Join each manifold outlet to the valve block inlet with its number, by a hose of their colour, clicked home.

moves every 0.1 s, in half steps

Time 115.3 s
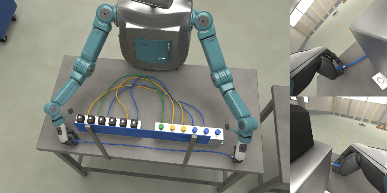C563 R398857360550586494489500401003t516533624i516559625m506544564e409812449 L605858339500600500510500600001t514464623i521441625m507456565e589812431

R500498500 L500496500
R500478500 L500476500t506479492m500499498
R500454500 L500452500t506478491i503523490
R500432500 L500434500
R500424500 L500426500
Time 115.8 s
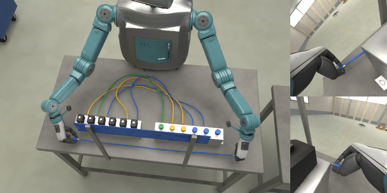C563 R398849360550586494489500401004t516533624i516559625m506545563e409812449 L605849339501600500510500600002t517465623i517441625m507455563e590811430

R500432500 L502432501
R500448500 L502448501
R500470500500500500500 L500472500
L500490500
hold
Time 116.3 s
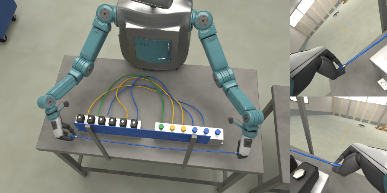C563 R398838360550586494489500401004t516533624i516559625m506545563e407810449 L605838339500600500510500600002t517465623i518441625m507455563e591808429

hold
hold
R500492500e498492501 L500492500499500502500e502490501
R500478500e494476505 L500478500e509474505
R499468502e492462506 L500468500e515460506
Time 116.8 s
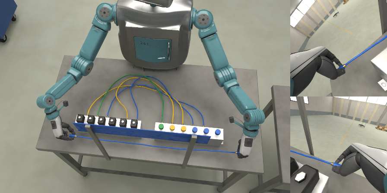C563 R398834360550586494489500401004t516533624i516559625m506545563e407808449 L605834339500600500510500600002t517465623i518441625m507455563e592806429

R499472502e492464506 L500474500e515462506
Re493478504 Le511478505
hold
L500502500
R498500499
